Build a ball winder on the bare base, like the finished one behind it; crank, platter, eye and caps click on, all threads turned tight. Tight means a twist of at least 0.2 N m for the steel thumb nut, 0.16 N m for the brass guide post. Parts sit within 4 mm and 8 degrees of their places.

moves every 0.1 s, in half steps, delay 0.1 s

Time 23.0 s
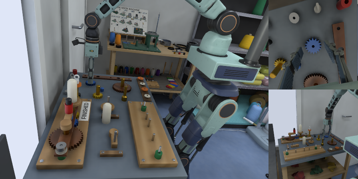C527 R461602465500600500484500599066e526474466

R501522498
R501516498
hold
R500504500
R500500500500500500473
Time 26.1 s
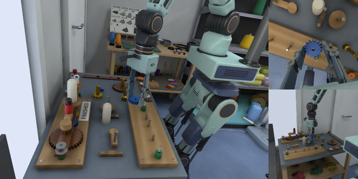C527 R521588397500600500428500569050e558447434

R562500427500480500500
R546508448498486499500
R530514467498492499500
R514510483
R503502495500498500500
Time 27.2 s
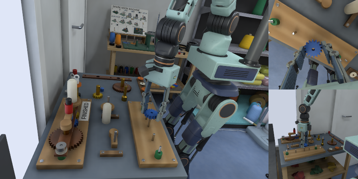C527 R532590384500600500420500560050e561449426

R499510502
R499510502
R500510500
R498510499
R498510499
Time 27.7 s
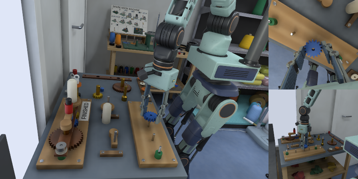C527 R532593385501600500420500560050e560451425

R500510500
R502510501
R502510501
R500510500
R500510500
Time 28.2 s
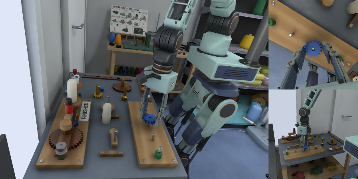C527 R532596384500600500420500560050e559453424

R500510500
R500510500
R500510500
R500508500
R500508500
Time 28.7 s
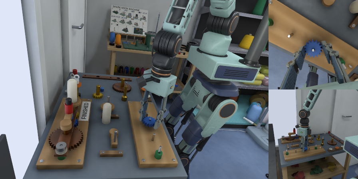C527 R532599384500600500420500560050e558454422

R500510500
R500510500
R500508500
hold
hold
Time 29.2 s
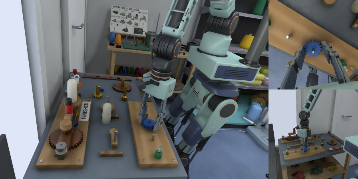C527 R532601384500600500420500560050e558456421

hold
R500500500500500500512
hold
hold
hold
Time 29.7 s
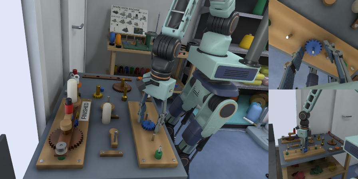C527 R532601384500600500420500560062e558456421

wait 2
R500474504500502500500
R496446511500504500500
R487432534500508500500
R481436558501514498497
R472450574501518498500
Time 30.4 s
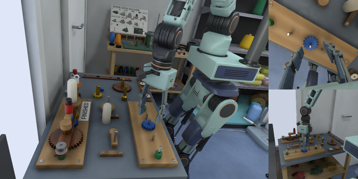C527 R530590390500600500423500564062e561446431

R468462585500522500491
R466474591502522501500
R465480593503522499491
R466486591501524498500
R466490591500524500490
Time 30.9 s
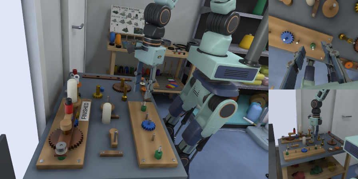C527 R521581414501600500438500579045e561439445

R466494596500524500500
R465496593502524501493
R465498593503522499500
R464500595501522498500
R465506593500524500500
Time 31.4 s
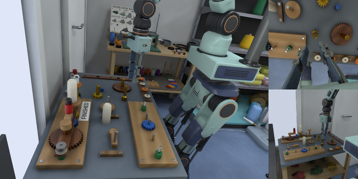C527 R512580439501600500457501590032e558438457

R466512591502524501500
R471522583502520501500
R475532573502518501500
R481538549502512501500
R493538521500506500500
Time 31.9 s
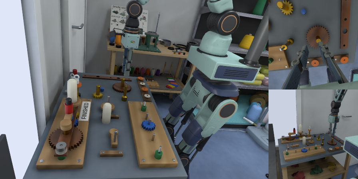C527 R504586462501600500476500597032e550443465

R497524505
hold
hold
hold
R500520500
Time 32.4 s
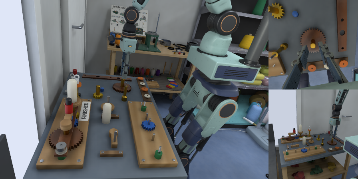C527 R503590463501600500478500597032e548445466

R500538500
R498542499
R498534499
R501520498
hold
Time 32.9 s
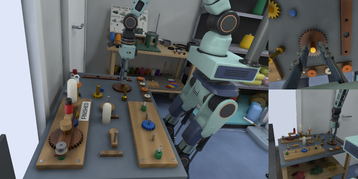C527 R503598463501600500478500597032e542450465

hold
R502498501500500500475
hold
R500500500
hold
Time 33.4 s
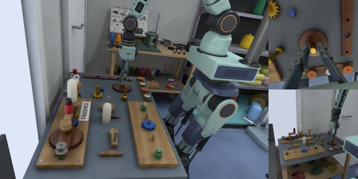C527 R503599463501600500478500597018e542450465

hold
hold
hold
hold
R500472500
R501440498
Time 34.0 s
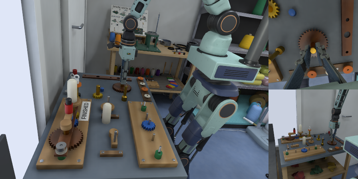C527 R503597463501600500478500597017e544449465

R503414490502500501500
R507404476
R514412455
R523430435500502500500
R528458415
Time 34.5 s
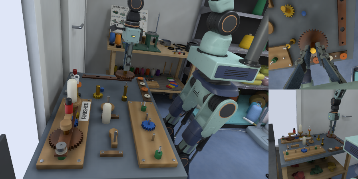C527 R506574454500600501478499598017e561435461

R530484407498502499500
R530496402498504499500
R531500400
R531500400500502500500
R531500400
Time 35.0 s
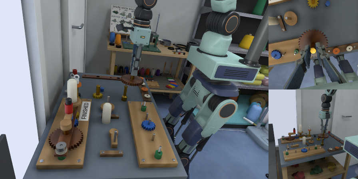C527 R515572427500600501481499598017e566435450

R531500400498502499500
R533500401
R535500398498502499500
R534500400500504500500
R532502403
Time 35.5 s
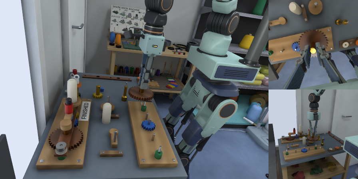C527 R524572400501600502483499599017e569438438

R532504399497502501500e512520447
R532510399497502501500e511524444
R531518405497502501500e508530445
R528532415498502499500e501536445
R523542428
